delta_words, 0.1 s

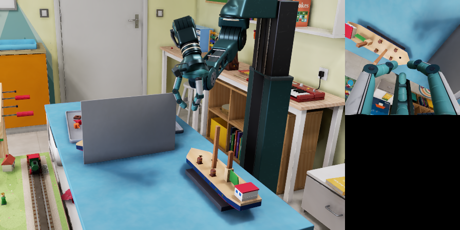R 72 363 1123, 0 100 -2, -41 2 91, 25, tips 0 -21 152, 18 11 152, -18 10 152. Base. Camera 624, 1 34 94, 100 -3 0

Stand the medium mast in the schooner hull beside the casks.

R left 52 up 15 away 24 tipnear 1 cw 9t500501500i500500500m500500500 B500500500
